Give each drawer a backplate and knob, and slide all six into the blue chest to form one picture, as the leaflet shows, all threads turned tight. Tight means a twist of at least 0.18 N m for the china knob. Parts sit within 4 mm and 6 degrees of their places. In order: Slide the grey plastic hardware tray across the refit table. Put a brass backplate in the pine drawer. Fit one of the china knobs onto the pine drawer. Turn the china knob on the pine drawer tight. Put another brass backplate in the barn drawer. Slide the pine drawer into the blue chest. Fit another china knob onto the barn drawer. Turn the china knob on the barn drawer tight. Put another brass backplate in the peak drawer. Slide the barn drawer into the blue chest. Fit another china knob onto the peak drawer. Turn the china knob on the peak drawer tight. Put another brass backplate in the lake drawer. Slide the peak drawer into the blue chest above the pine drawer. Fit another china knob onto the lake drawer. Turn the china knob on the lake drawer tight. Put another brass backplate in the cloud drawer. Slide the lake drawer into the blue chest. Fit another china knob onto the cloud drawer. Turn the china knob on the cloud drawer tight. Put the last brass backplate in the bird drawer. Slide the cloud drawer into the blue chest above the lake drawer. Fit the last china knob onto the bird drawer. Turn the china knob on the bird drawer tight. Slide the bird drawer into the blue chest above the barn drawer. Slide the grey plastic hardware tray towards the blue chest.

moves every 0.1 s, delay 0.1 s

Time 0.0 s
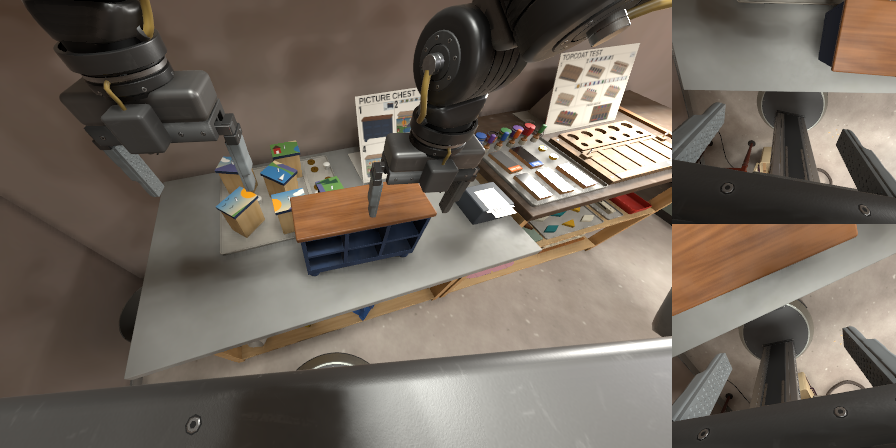C554 R528572308500600500600500508110e590486305 L455552301500600500600500508110e394482284

hold
R500498500 L500498500
R500492500e500493500 L500493500e500493500
R500484500e500484500 L500485500e500484500
R500477499e500477500 L500477499e500477500
R500472499e501474498 L500472499e500474498
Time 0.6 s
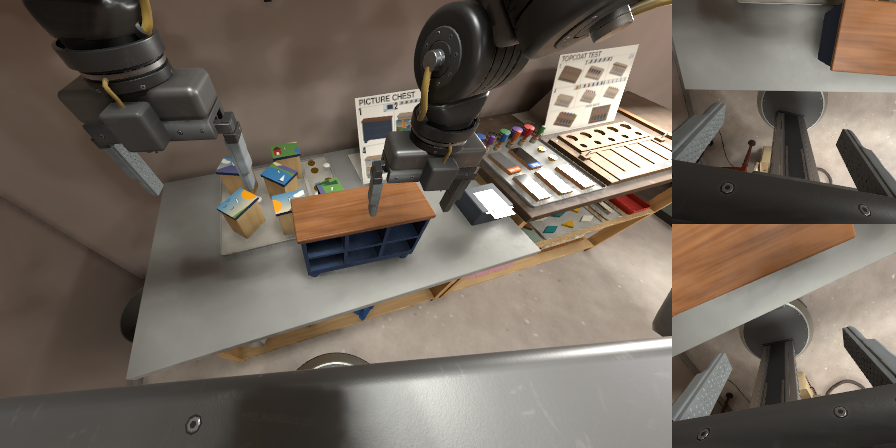C554 R528571308500600500600500508110e590486305 L455552301500600500600500508110e394482284

R500472499e501475498 L500472499e500475498
R500475500e500476499 L500475500e500476499
R500477500e500477500 L500476500e500476500
R500477501e500477500 L500477501e500477500
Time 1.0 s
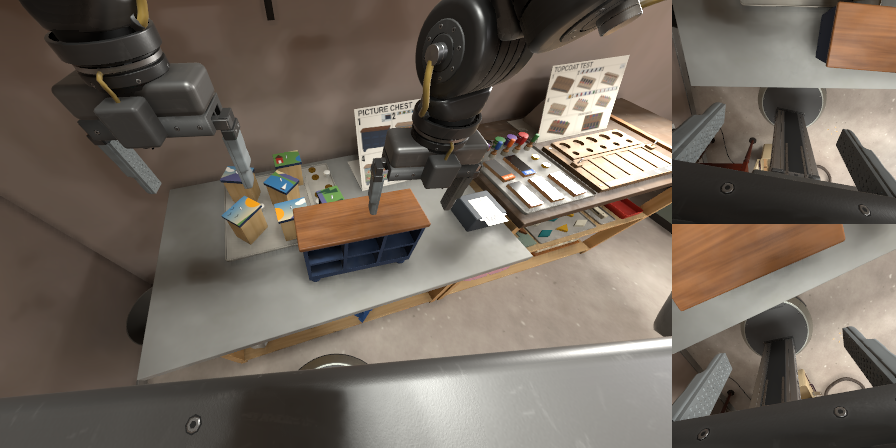C554 R528570307500600500600500508110e590485304 L455551301500600500600500508110e394481283

R500478500e500478500 L500478500e500478501
R500478500e500478500 L500478500e500478501
R500478499e500478500 L500477500e500477500
R500478500e500478500 L500477500e500477500
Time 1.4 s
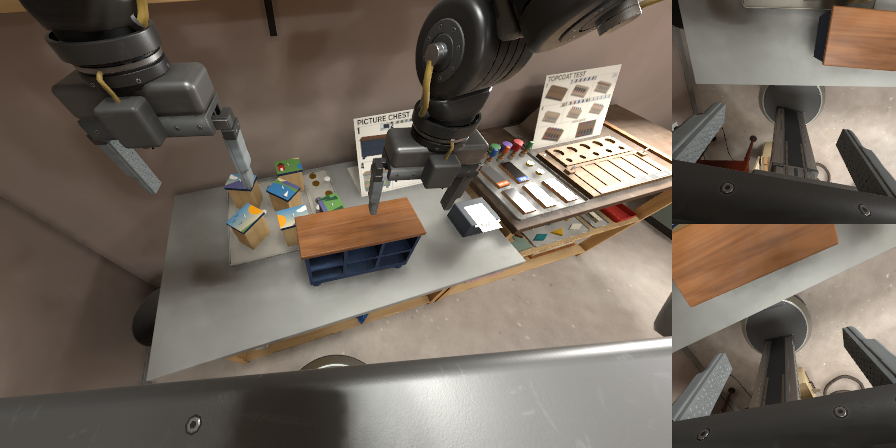C554 R528570308500600500600500508110e590485304 L455551301500600500600500508110e394481283

R500480500e499479501 L500480500e500479501
R500486500e499482504 L500486500e499482504
R500493500 L500493500
R500498500
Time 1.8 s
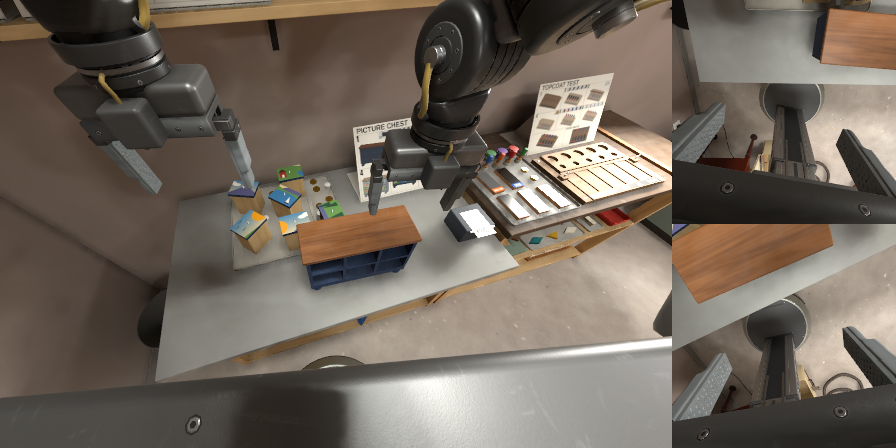C554 R528571308500600500600500508110e590486305 L455552301500600500600500508110e394482284

hold
hold
hold
hold
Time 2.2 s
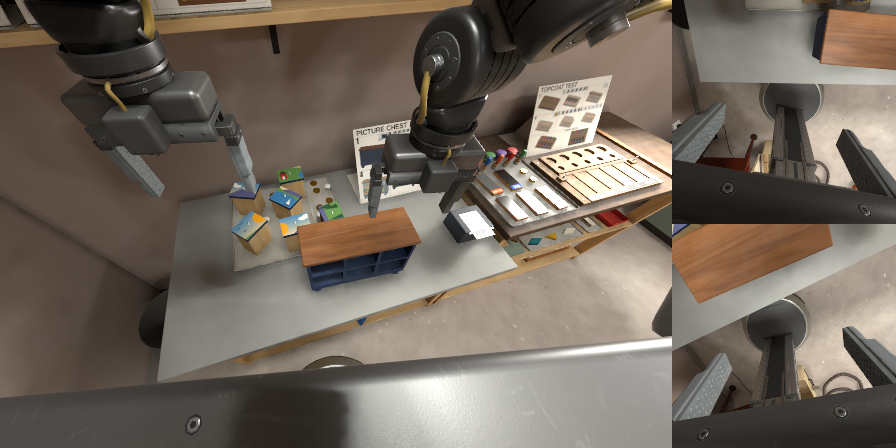C554 R528572307500600500600500508110e590486305 L455553301500600500600500508110e394482284

B500500498
B500500493
B500500485
B500500477
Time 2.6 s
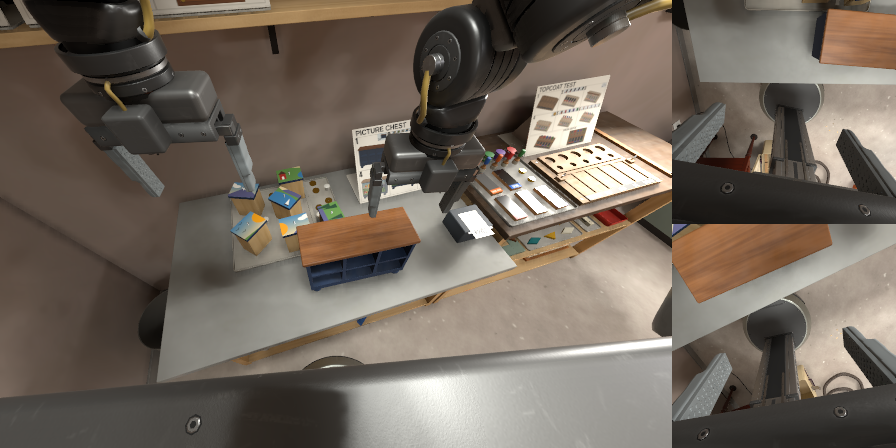C554 R528572307500600500600500508110e590486305 L455552301500600500600500508110e394482284

B500500470
B500500463
B500500456
R501500500 L501500500 B500500449
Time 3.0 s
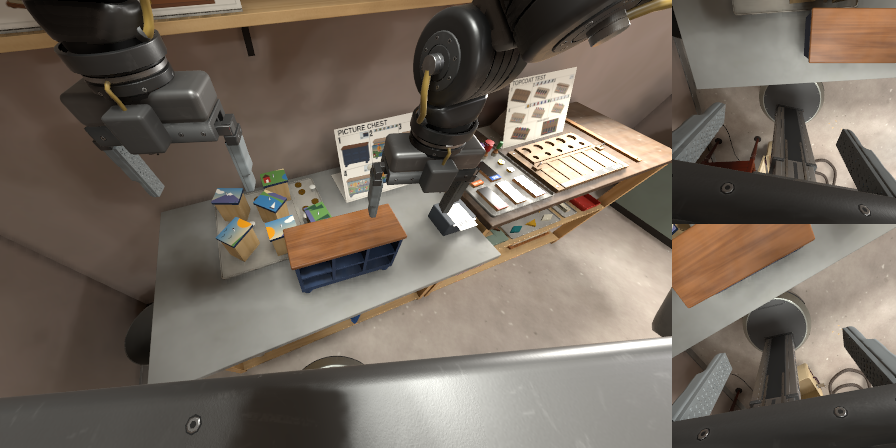C554 R528572307500600500600500508110e590486305 L455552301500600500600500508110e394482284

B500500443
B500500437
B500500432
L502499500 B500500428
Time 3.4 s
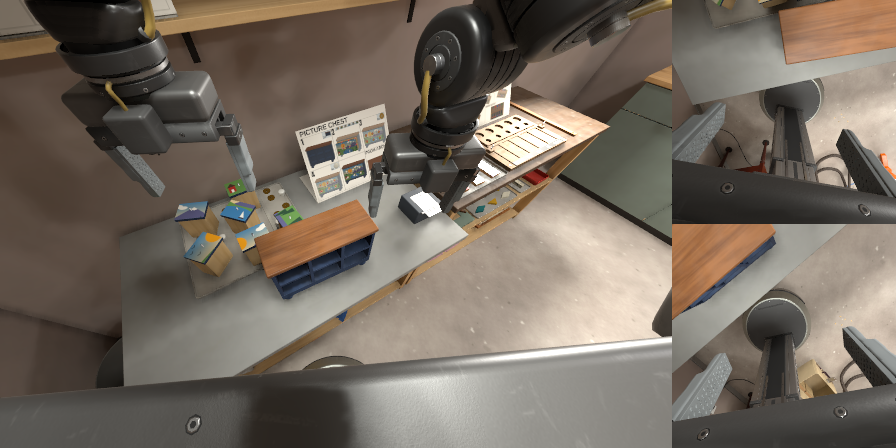C554 R529572308500600500600500508110e590486305 L455553301500600500600500508110e394482284

R501499499 B500500424
B500500421
B500500418
B500500416
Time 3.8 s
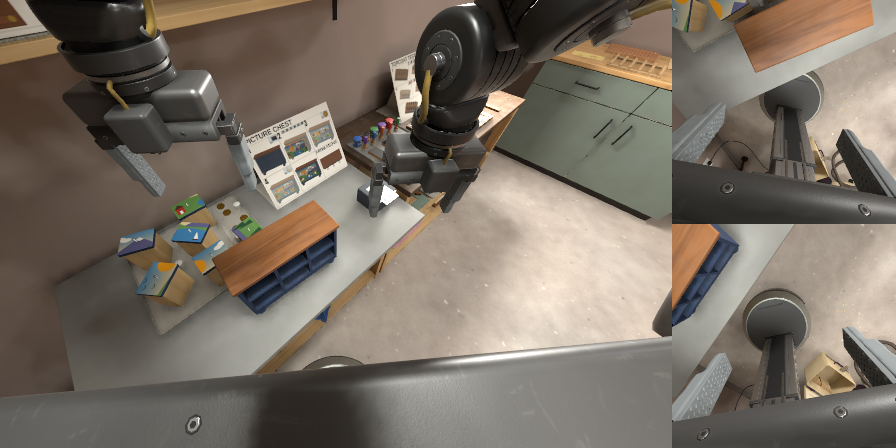C554 R529572307500600500600500508110e590486305 L455552301500600500600500508110e394482284

B500500415
B500500415
B500500416
R500500499 B500500416
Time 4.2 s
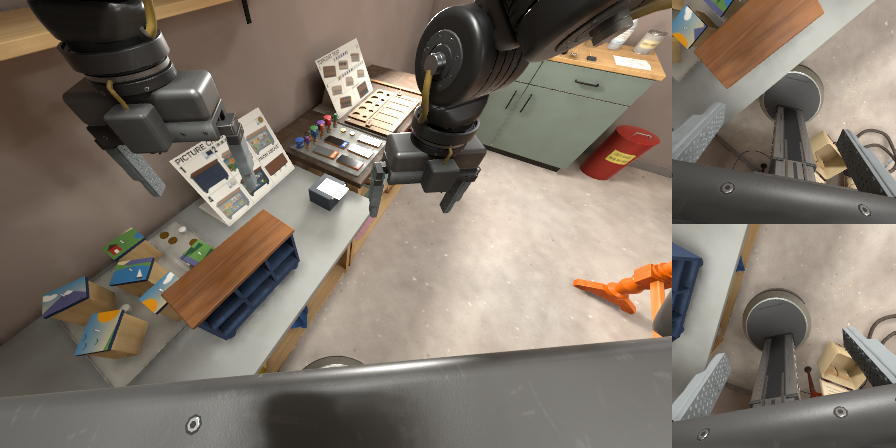C554 R529572307500600500600500508110e590486305 L455552301500600500600500508110e394482284

B500500418
B500500422
B500500424
B500500428
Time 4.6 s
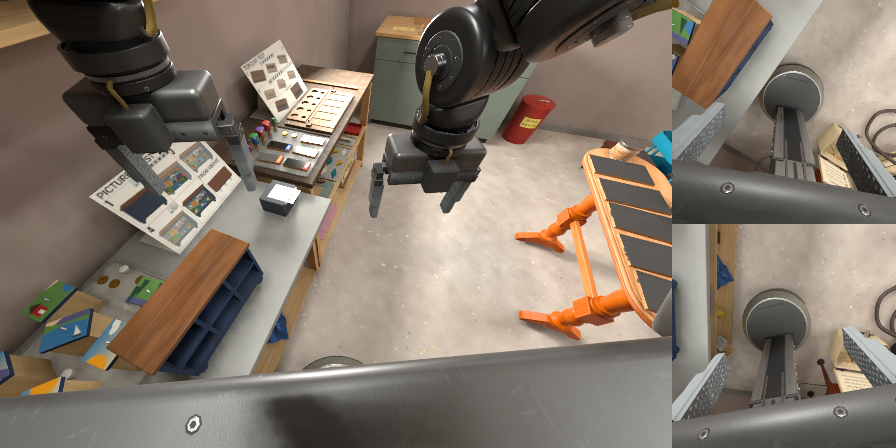C554 R529572307500600500600500508110e590486305 L455552301500600500600500508110e394482284

B500500433
B500500438
L499500499 B500500443
B500500450
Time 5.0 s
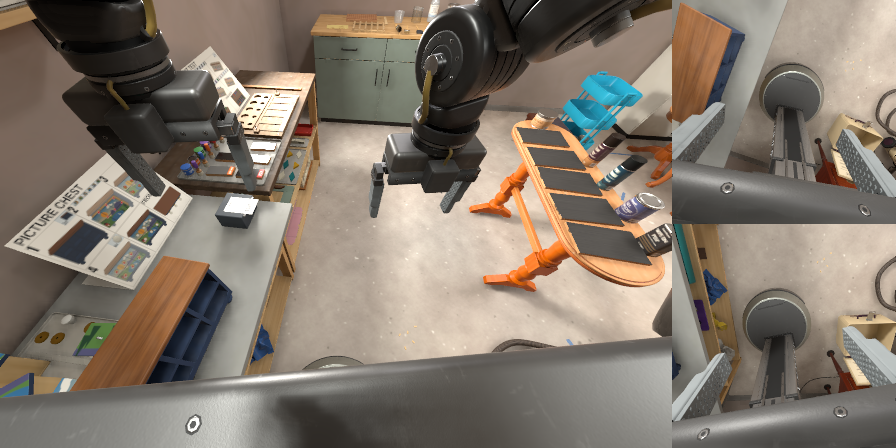C554 R529572307500600500600500508110e590486305 L455552301500600500600500508110e394482284

B500500456
B500500464
R498500500 B500500471
B500500478
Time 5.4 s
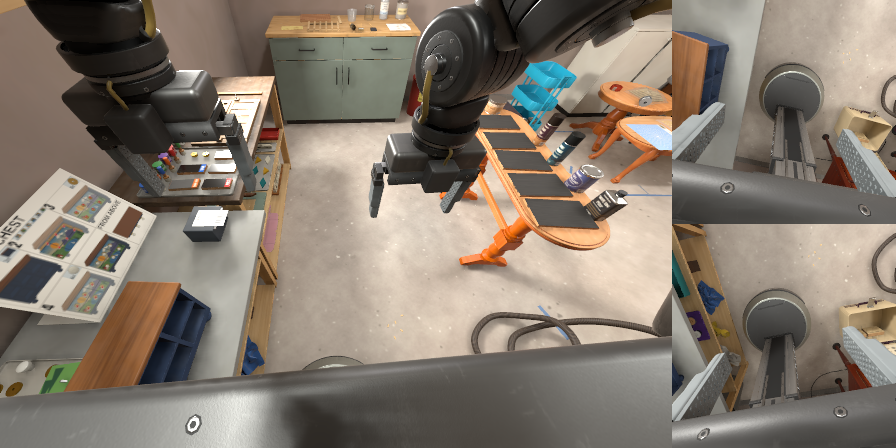C554 R529572307500600500600500508110e590486305 L455552301500600500600500508110e394482284

L498500500 B500500486
L498500499
B494500499
B480500500
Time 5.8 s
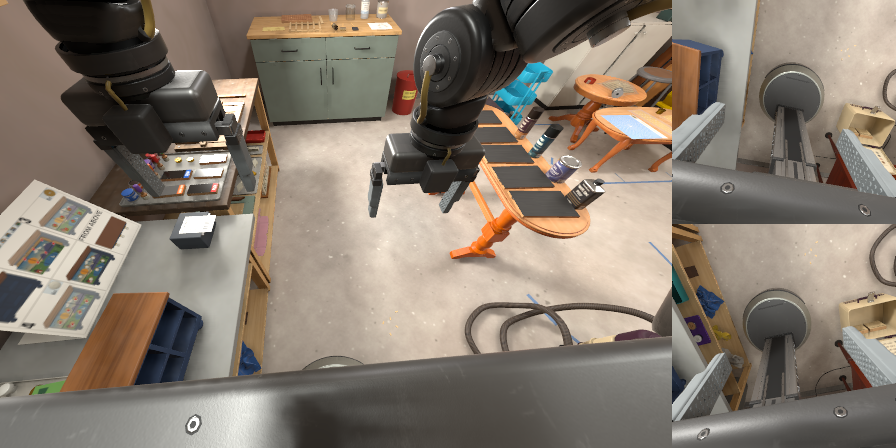C554 R528572307500600500600500508110e590486305 L455552301500600500600500508110e394482284

B465500500
B453500501
B446500501
B443500500
